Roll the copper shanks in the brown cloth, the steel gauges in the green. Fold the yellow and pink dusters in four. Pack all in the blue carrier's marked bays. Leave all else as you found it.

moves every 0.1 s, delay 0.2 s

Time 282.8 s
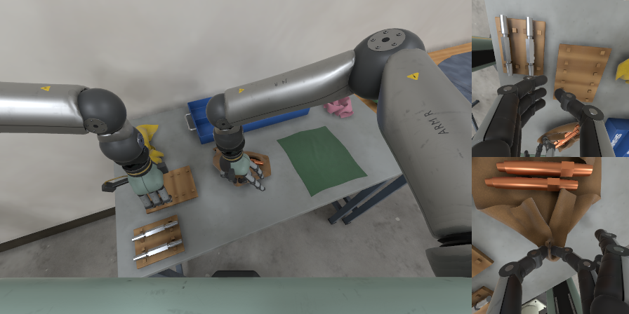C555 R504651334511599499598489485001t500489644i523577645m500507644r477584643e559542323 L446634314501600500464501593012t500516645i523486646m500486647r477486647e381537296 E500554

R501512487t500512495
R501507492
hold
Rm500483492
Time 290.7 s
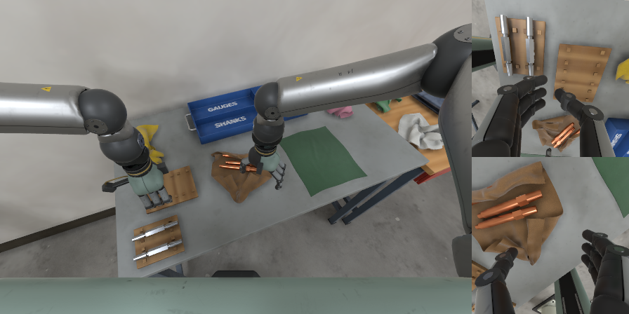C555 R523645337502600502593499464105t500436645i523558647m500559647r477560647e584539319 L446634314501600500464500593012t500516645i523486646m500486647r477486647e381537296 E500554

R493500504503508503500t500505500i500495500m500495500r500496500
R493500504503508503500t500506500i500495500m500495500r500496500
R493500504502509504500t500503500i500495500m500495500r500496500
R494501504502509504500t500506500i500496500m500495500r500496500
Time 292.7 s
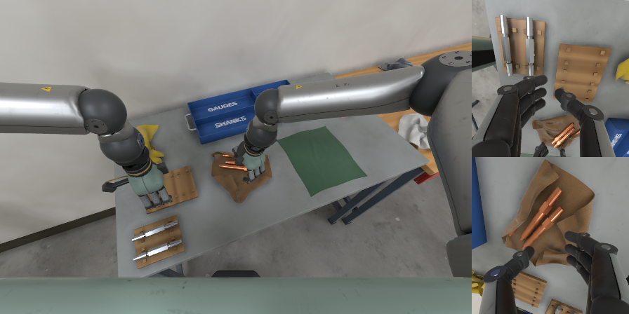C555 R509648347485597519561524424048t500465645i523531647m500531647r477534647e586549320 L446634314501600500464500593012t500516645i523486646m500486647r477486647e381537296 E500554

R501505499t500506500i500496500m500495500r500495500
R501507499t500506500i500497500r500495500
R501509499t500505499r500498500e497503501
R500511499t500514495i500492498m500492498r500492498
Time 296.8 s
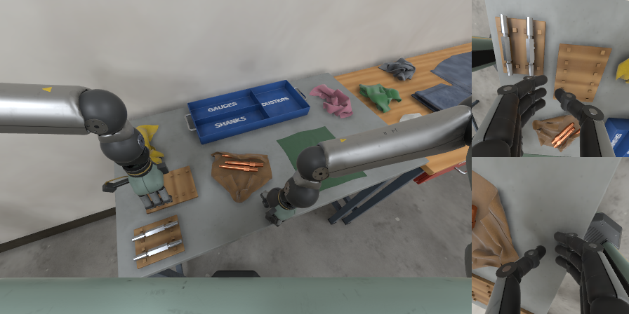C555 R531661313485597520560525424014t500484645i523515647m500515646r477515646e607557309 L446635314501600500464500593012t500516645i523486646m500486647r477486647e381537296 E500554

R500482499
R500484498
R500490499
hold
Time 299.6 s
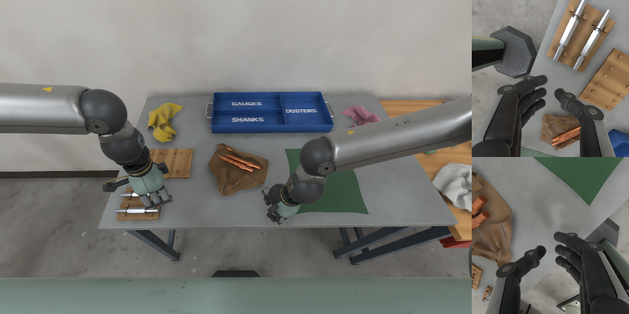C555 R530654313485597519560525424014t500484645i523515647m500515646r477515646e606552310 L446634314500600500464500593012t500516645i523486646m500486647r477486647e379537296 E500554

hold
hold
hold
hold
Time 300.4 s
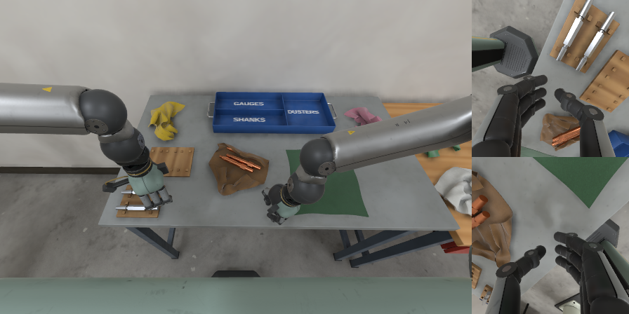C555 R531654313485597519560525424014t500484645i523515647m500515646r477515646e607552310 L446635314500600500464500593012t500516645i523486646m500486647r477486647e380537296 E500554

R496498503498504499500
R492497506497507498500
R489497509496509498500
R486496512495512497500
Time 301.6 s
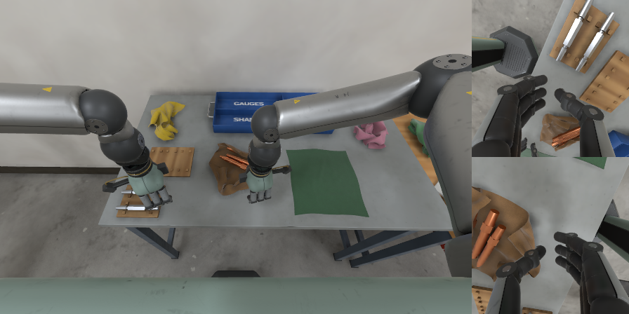C555 R517651326498600503523503403014t500484645i523515647m500515646r477515646e584550320 L446635314500600500464500593012t500516645i523486646m500486647r477486647e381537296 E500554

R484500521494515500500e476494505
R483501522494516501500e478500504
R483500523494516501500
R484501522494516501500
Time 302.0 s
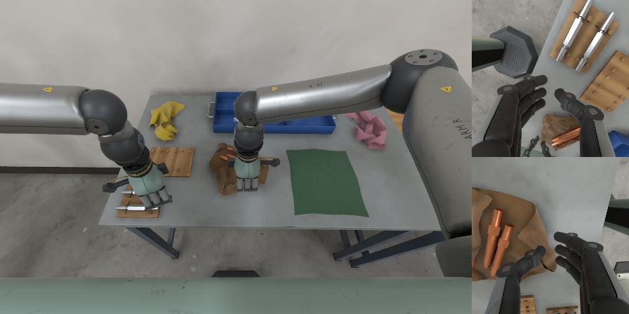C555 R510651334499600493501493400014t500484645i523515647m500515646r477515646e574549322 L446635314501600500464500593012t500516645i523486646m500486647r477486647e381537296 E500554

R485502521495515501500
R487503518496513500500
R490503514496510500500
R493504510497507501500
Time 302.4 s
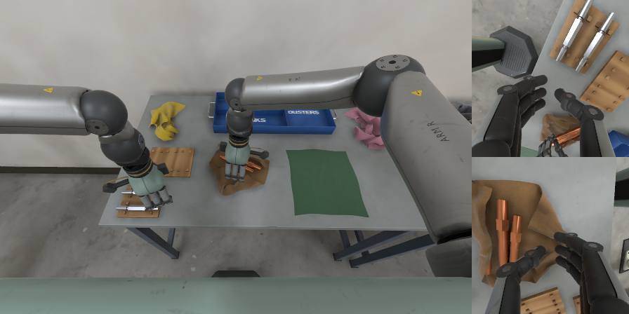C555 R502653344495599484477484404014t500484645i523515647m500515646r477515646e565552323 L446635314501600500464500593012t500516645i523486646m500486647r477486647e381537296 E500554

R496506506499504501500
R499516502500502500500
R501523499
R501516499
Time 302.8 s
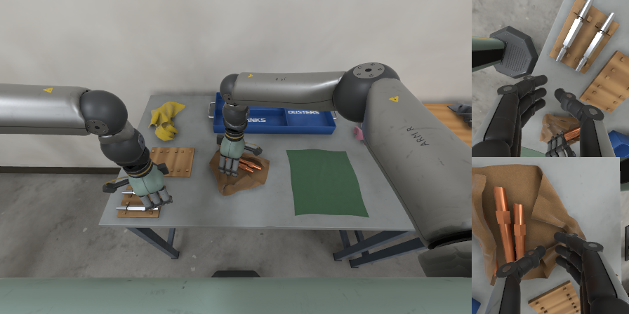C555 R498655349493598480467479408014t500484645i523515647m500515646r477515646e558555323 L446635314501600500464500593012t500516645i523486646m500486647r477486647e381537296 E500554

hold
R501500499
hold
hold
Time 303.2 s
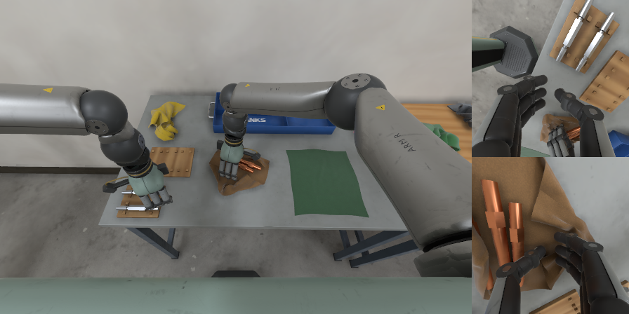C555 R498662350493598480466479408014t500484645i523515647m500515646r477515646e556559322 L446635314501600500464501593012t500516645i523486646m500486647r477486647e381537296 E500554

hold
R502498499
hold
R502499499
hold
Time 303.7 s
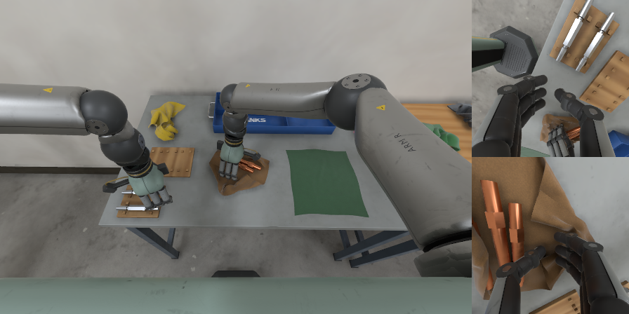C555 R498662350493598480466479408014t500484645i523515647m500515646r477515646e557559322 L446635314501600500464501593012t500516645i523486646m500486647r477486647e381537296 E500554

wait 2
R501500499
R501502499
R501503498
R501503498
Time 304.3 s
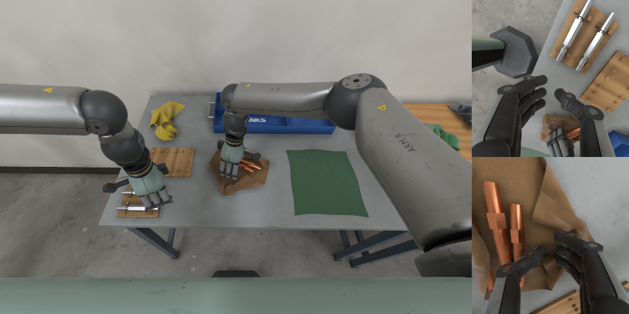C555 R499662350493598481466479408014t500484645i523515647m500515646r477515646e557559323 L446635314501600500464501593012t500516645i523486646m500486647r477486647e381537296 E500554

R501502499
hold
R501501498
hold
Rt500498501
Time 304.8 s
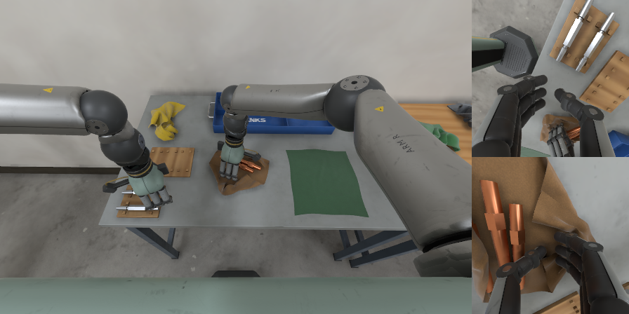C555 R499663350493598481466480408013t500484644i523515647m500515646r477515646e556560322 L446635314501600500464500593012t500516645i523486646m500486647r477486647e381537296 E500554

R501501497
R501501495
R502501493500499501500
R502501490500498501500
R503501487499497500500t500498501
R503501484499496500500
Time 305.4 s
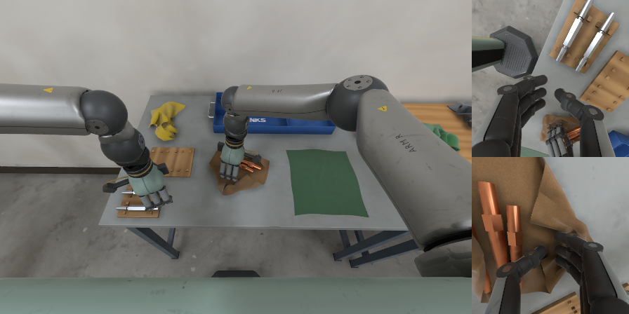C555 R499663349493598481467480408014t500484644i523515647m500515646r477515646e558560323 L446635314501600500464501593012t500516645i523486646m500486647r477486647e381537296 E500554

R503500481499495500500t500498501
R503500478499494500500t500499501
R503499478499494500500
R503499477499494501500
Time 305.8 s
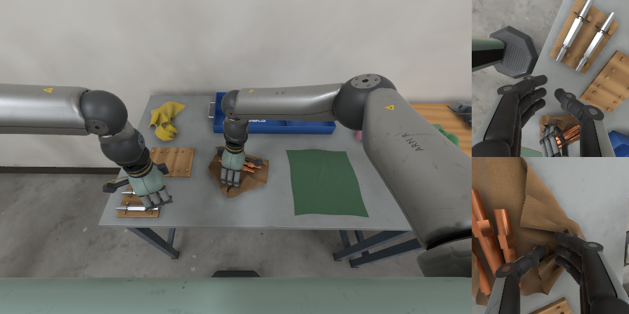C555 R500663342494598480473480406016t500481645i523515647m500515646r477515646e560560323 L446635314501600500464501593012t500516645i523486646m500486647r477486647e381537296 E500554

R503499476500494501500t500502500
R503498475500494500500t500503500
R503498476499494500500t500504499
R503498478499494500500t500502499
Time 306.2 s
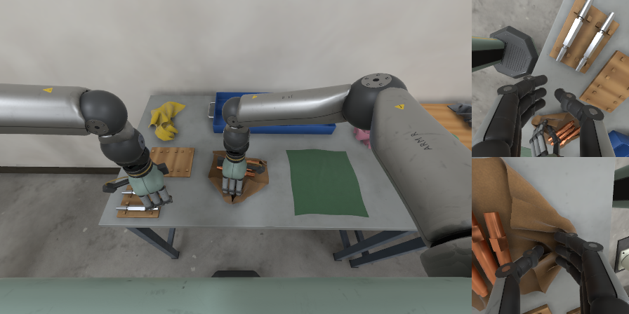C555 R500662333496598480482480404017t500481646i523515647m500515646r477515646e565559322 L446635314501600500464501593012t500516645i523486646m500486647r477486647e381537296 E500554

R503499478500494500500
R503499479500494500500
R503498480499495500500
R503498482499495500500t500503498
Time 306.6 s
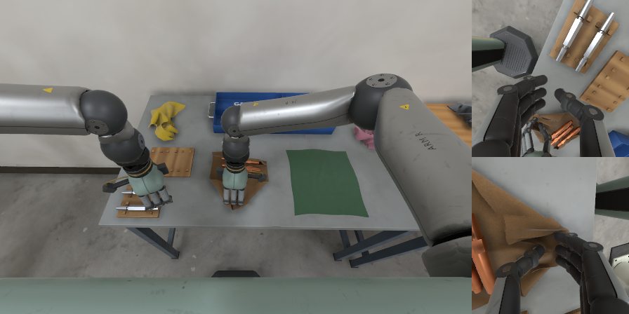C555 R501662324498598480490480403016t500481646i523515647m500515646r477515646e567560322 L446635314501600500464501593012t500516645i523486646m500486647r477486647e381537296 E500554

R502499484500496500500t500504498
R502500486500496500500
R502499489t500504499
R502499493
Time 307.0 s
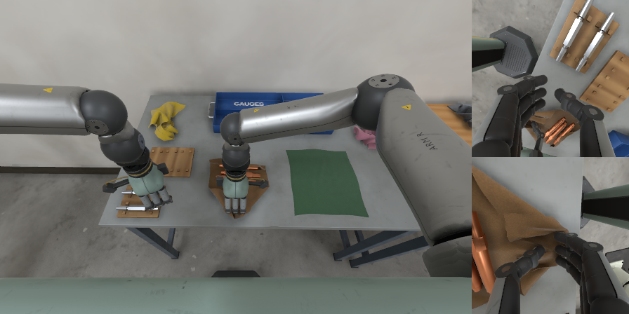C555 R502662317499598479497479402016t500482645i523515647m500515646r477515646e568560322 L446635314501600500464501593012t500516645i523486646m500486647r477486647e381537296 E500554

R501500496500499500500t500504499
hold
hold
hold
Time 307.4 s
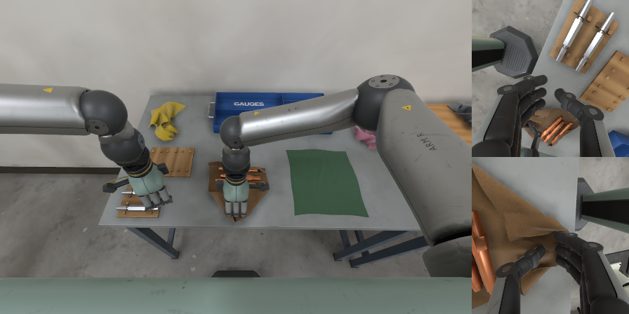C555 R502662315500598479499479402015t500483645i523515647m500515646r477515646e568560322 L446635314501600500464501593012t500516645i523486646m500486647r477486647e381537296 E500554

hold
R501493502
R500487505e499486501
R501490512t500501500e495482502
R501496519t500499500e493486501
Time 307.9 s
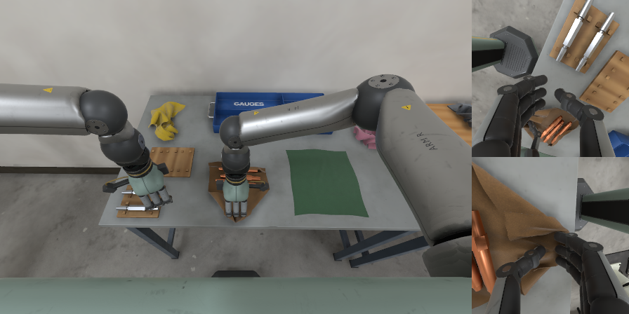C555 R502661315500598479499479402013t500484645i523515647m500515646r477515646e568559322 L446635314501600500464501593012t500516645i523486646m500486647r477486647e381537296 E500554

R501499522t500498501
R501501521
R501506515
R501510508
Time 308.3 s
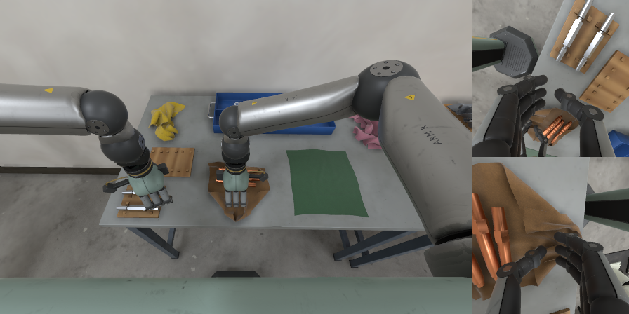C555 R502659323500598479499479402013t500485644i523515647m500515646r477515646e566554323 L446635314501600500464500593012t500516645i523486646m500486647r477486647e381538296 E500554

R501507503
hold
hold
hold
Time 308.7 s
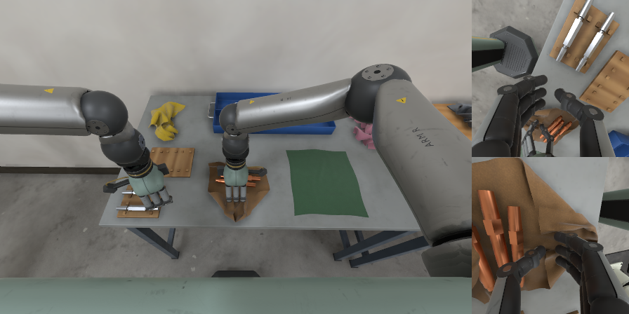C555 R502662328500598479499479402014t500484645i523515647m500515646r477515646e564556323 L446635314501600500464501593012t500516645i523486646m500486647r477486647e381538296 E500554

R501500499
R501502499
R501503499
R501504499
R501504499
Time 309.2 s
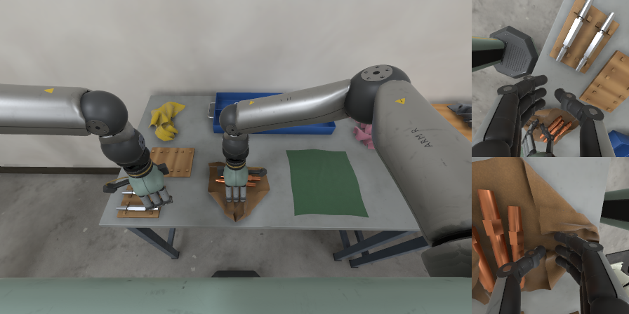C555 R502663328500598479499479402014t500484645i523515647m500515646r477515646e564556323 L446635314501600500464501593012t500516645i523486646m500486647r477486647e381538296 E500554

R501499499
hold
hold
hold
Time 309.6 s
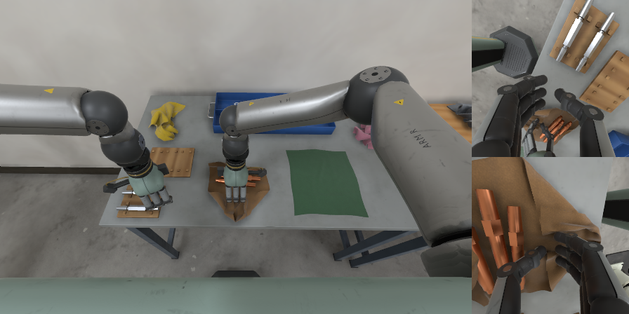C555 R502663328500598479499479402013t500484645i523515647m500515646r477515646e563556323 L446635314501600500464500593012t500516645i523486646m500486647r477486647e381538296 E500554

hold
Rt500499500
hold
R501500499
R500501499t500499500
R500501498
R501502498
R501502497t500498501
R501502496
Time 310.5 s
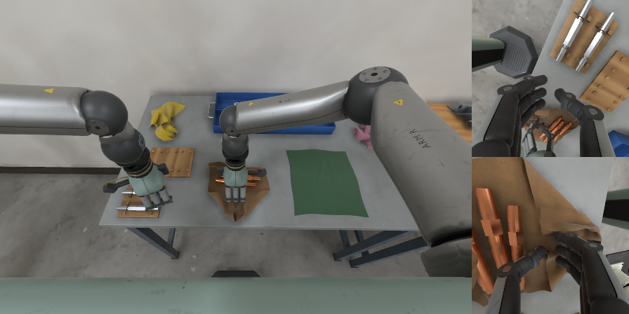C555 R502663328500598479499479402013t500484644i523515647m500515646r477515646e563557323 L446635314501600500464500593012t500516645i523486646m500486647r477486647e381538296 E500554

R501502493t500497501
R501501491
R501502488t500497502
R501502485
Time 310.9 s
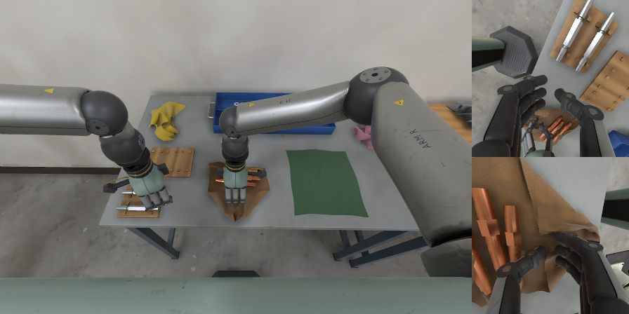C555 R502663327500598480499480402013t500484644i523515647m500515646r477515646e564557323 L446635314501600500464501593012t500516645i523486646m500486647r477486647e381538296 E500554

R502502482
R502503481
R501503480
R501503479
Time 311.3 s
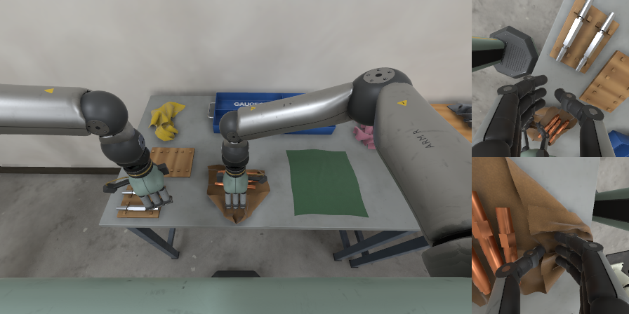C555 R502663322500598480499480402016t500481645i523515647m500515646r477515646e565557323 L446635314501600500464501593012t500516645i523486646m500486647r477486647e381538296 E500554

R502503479t500501500
R502503479
R502503479t500502500
R501503480
